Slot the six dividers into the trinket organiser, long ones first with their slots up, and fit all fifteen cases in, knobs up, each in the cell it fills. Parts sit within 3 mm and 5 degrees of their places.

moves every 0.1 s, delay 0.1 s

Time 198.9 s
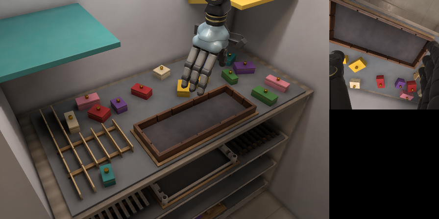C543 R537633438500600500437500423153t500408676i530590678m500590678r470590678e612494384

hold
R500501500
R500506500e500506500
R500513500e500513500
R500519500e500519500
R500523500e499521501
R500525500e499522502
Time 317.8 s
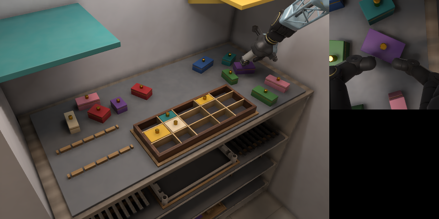C543 R604680530481588543590499544028t500473658i530624657m500524660r470624657e618553406

R498500500
hold
hold
hold
R495509513500499500500m500497500
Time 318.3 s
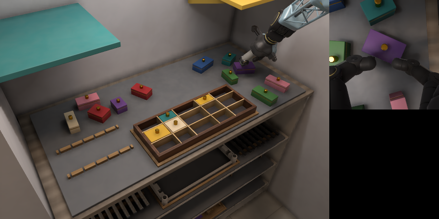C543 R603680530481588543590498544028t500473658i530624657m500524660r470624657e617553406

R490518524t500503500m500495500
R491521521m500495500
R496513509501500500500t500504500m500495500
R500504502t500504500m500495500
Rt500504500m500495500
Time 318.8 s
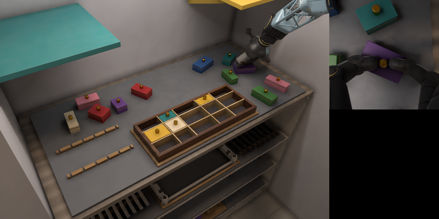C543 R600687538480588543589498545019t500477658i530624657m500518660r470624657e615560413

Rm500495500
Rt500503501m500495500
Rt500499500m500499499
Rt500503498i500497503m500493496r500498501
Rt500507496i500493506m500486492r500495504
R500502499t500510495i500493506m500482489r500493506
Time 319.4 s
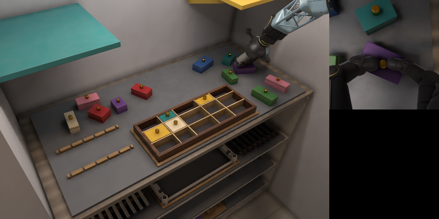C543 R600687538480588543589498545011t500480657i530624658m500514660r470623659e616560413

R501500498i500492506r500492506
R503493494500499500500t500511495i500492506m500482490r500492506
R505484488500498500500t500509497i500492506m500485492r500492506
R506471481499496499500t500508497i500492505m500487493r500492505
R504465475498493499500t500506498i500492505m500488494r500492505
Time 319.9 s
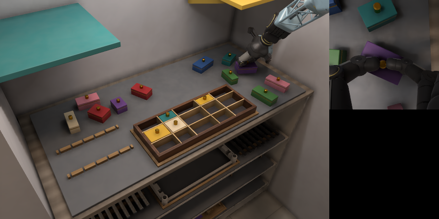C543 R601683534479588542588498547009t500481657i530611668m500513660r470612667e617557411

R495469469498492499500t500508497i500492505m500486493r500492505
R485478464498491498500t500509496i500492505m500484491r500492505
R476488459498491498500t500510495i500493504m500483489r500492504
R473495457498491498500i500496502m500482489
R474499457497491498500t500510495
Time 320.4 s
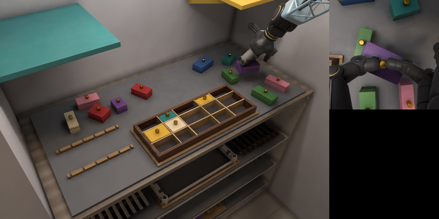C543 R595671516476590537580497560009t500481657i530600674m500513660r470599674e619545397

R472500458497491498500i500498500r500496502
R472500458498492498500
R472499458498492498500i500497501r500497501
R473499457498491498500
R473500458498491498500
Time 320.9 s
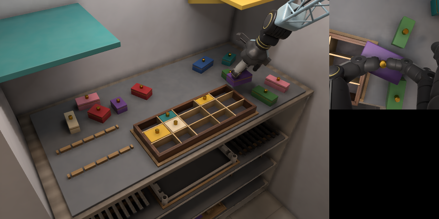C543 R580671493474592530570496572009t500481657i530597675m500513660r470594676e617538384

R475500458498492498500
R477502460498492498500
R483506469498493499500
R489509480499495499500
R495506491
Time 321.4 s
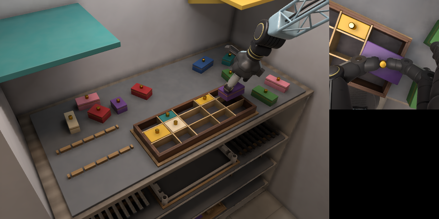C543 R568673473473593524559496581009t500481657i530596676m500513660r470594676e616533374

R499502497499499500500
hold
hold
hold
hold
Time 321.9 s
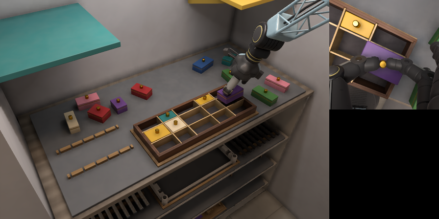C543 R567674472473594523558496582009t500481657i530596676m500513660r470594676e615533374

R501499500
hold
hold
R501500500
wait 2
R501501500501500500500
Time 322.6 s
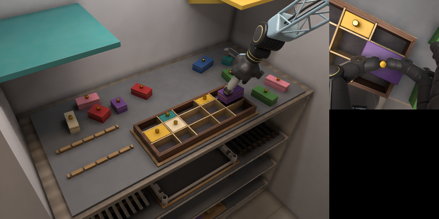C543 R568674472473594523558496582009t500481657i530596676m500513660r470594676e616533374

R502503500502499500500
R502504500
R500505500
R497504500
R496503500500500501500
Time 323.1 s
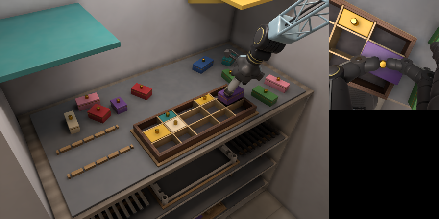C543 R568676472473593524557495582009t500481657i530596676m500513660r470594676e616534374

R498506500501500504500
R502510499503500506500
R504514499504500507500e516502511
R504516498504500507500e516504514
R503515498502500505500e515504515
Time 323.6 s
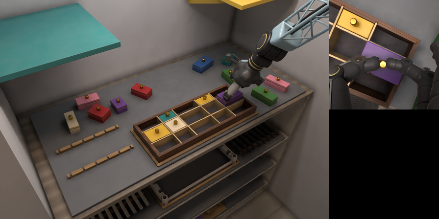C543 R568680472466590528557496582009t500481657i530596676m500513660r470594676e620534378

R503511500501500503500e512504513
R501505500t500509496i500499501m500484491
R500502500500500501500t500505498i500498501m500489494r500499501
Rt500504499m500492496
hold
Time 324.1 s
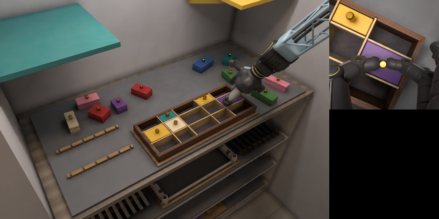C543 R569685471462588530557497582009t500481657i530595676m500513660r470594676e625536383

Rt500503499m500493497r500500499
R500500499t500501499i500501500m500497499r500501500
R500501500t500500499m500500499
Rt500500499m500500499
Rt500499499m500501499r500499500
